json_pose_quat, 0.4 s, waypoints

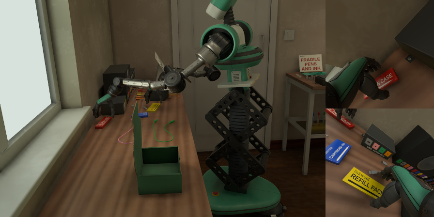R 509 54 802, -1 1 -100, 98 20 -1, 77, tips 15 1 125, 21 93 126, 4 92 125, -13 93 122, -27 94 107. L 662 387 801, -2 7 -100, -96 -27 0, 73, tips 15 -2 124, 21 -91 125, 4 -91 125, -12 -92 122, -27 -92 108. Base. Camera -391 1843 1371, 41 -86 -30, -91 -41 -5
{"right": {"position": [0.509, 0.054, 0.802], "rotation": [0.006, -0.634, -0.774, 0.000], "gripper": 0.077, "thumb": [0.015, 0.001, 0.125], "index": [0.021, 0.093, 0.126], "middle": [0.004, 0.092, 0.125], "ring": [-0.013, 0.093, 0.122], "little": [-0.027, 0.094, 0.107]}, "left": {"position": [0.662, 0.387, 0.801], "rotation": [0.025, -0.795, 0.606, 0.028], "gripper": 0.073, "thumb": [0.015, -0.002, 0.124], "index": [0.021, -0.091, 0.125], "middle": [0.004, -0.091, 0.125], "ring": [-0.012, -0.092, 0.122], "little": [-0.027, -0.092, 0.108]}, "base": [0.000, 0.000, 0.000]}

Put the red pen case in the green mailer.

{"right": {"position": [0.509, 0.054, 0.799], "gripper": 0.074, "thumb": [0.015, 0.003, 0.125], "index": [0.021, 0.090, 0.126], "middle": [0.004, 0.089, 0.125], "ring": [-0.013, 0.091, 0.122], "little": [-0.028, 0.092, 0.108]}, "left": {"position": [0.663, 0.388, 0.798], "gripper": 0.071, "thumb": [0.015, -0.006, 0.124], "index": [0.021, -0.088, 0.125], "middle": [0.004, -0.088, 0.125], "ring": [-0.012, -0.089, 0.122], "little": [-0.028, -0.090, 0.109]}}
